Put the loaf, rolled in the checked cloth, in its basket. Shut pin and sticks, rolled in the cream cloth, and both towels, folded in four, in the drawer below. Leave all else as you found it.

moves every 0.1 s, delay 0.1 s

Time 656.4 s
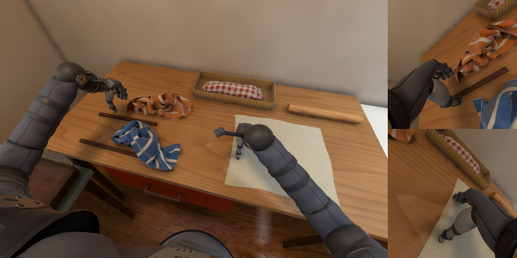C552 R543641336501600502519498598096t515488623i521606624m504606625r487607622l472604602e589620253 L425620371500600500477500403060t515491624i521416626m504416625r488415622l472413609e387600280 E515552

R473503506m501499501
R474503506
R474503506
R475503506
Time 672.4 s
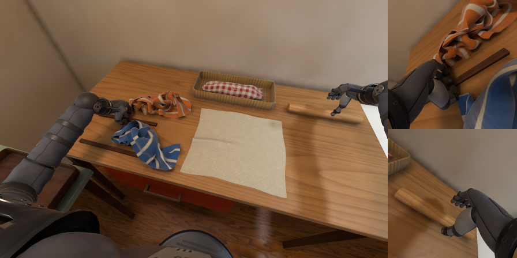C552 R644623372503599516525484596069t515505625i521589626m504589625r488590622l473591608e614586265 L425645370500600501478501402004t518468607i518441608m506456566r490460558l479460553e391608272 E515552

hold
hold
L500499500m500499499r500499499l500499499
L500496500
L500492500
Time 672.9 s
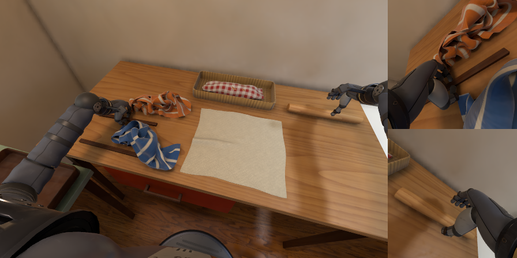C552 R644623372503599516525484596069t515505625i521589626m504589625r488590622l473591608e614586265 L425644370500600500478500402004t518467606i518441608m506456563r490459556l478459551e391608272 E515552

L500490500r499498499
L500489500
L500489500
L500489500
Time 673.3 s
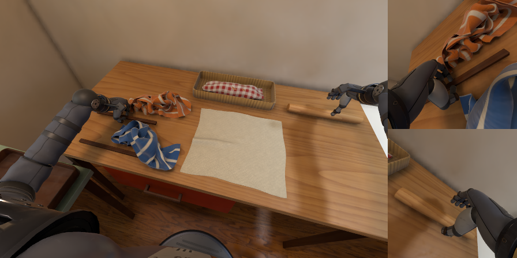C552 R644623372503599516525484596069t515505625i521589626m504589625r488590622l473591608e615586265 L425640370500600501478501402004t517467606i518441608m506455563r490457556l478458550e390607273 E515552

L500489500
L500493500
hold
hold
